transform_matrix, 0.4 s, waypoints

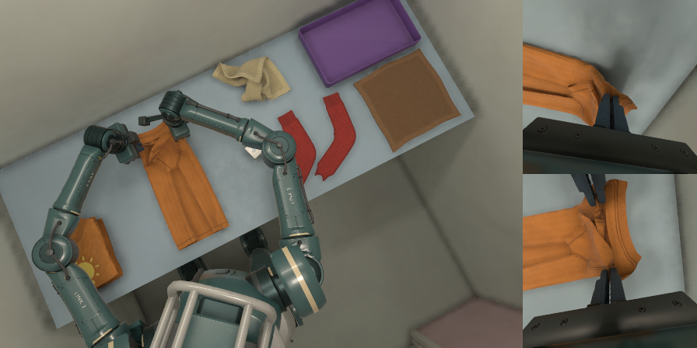R 579 -85 888, 0 20 -98, 100 0 0, 4. L 586 39 887, 0 -20 -98, 100 0 0, 4. Base. Camera 199 -188 2061, 12 -6 -99, -45 -89 0
right matrix: -0.003 1.000 0.000 0.579 0.979 0.003 0.203 -0.085 0.203 0.001 -0.979 0.888; gripper: 0.004
left matrix: 0.000 1.000 0.000 0.586 0.980 0.000 -0.200 0.039 -0.200 0.000 -0.980 0.887; gripper: 0.004
base: 0.000 0.000 0.000

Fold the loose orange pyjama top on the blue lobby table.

right matrix: -0.004 1.000 -0.003 0.565 0.979 0.004 0.204 -0.086 0.204 -0.002 -0.979 0.903; gripper: 0.000
left matrix: -0.001 1.000 -0.006 0.570 0.979 -0.001 -0.202 0.040 -0.202 -0.006 -0.979 0.902; gripper: 0.000
